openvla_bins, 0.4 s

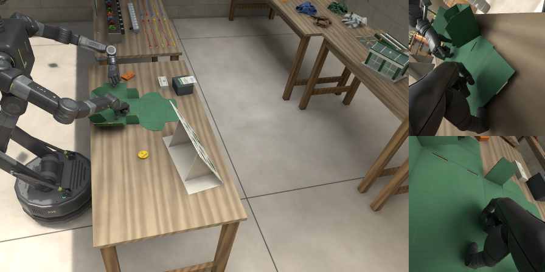R -507 -123 1966, -8 71 70, 27 -66 70, 29, tips 16 16 107, 16 77 108, 6 44 75, -10 40 66, -21 39 60. L -588 -339 2169, 21 78 59, 1 -61 79, 30, tips 16 -15 108, 16 -77 107, 6 -44 74, -10 -40 66, -22 -39 59. Base. Camera 1324, 9 -71 -70

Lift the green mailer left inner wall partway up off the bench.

128 128 128 128 128 128 87 128 128 128 128 128 127 128 128 128 128 128 128 128 128 128 133 125 127 113 96 90 72 128 127 127 128 128 128 128 128 128 128 128 128 128 128 128 128 128 128
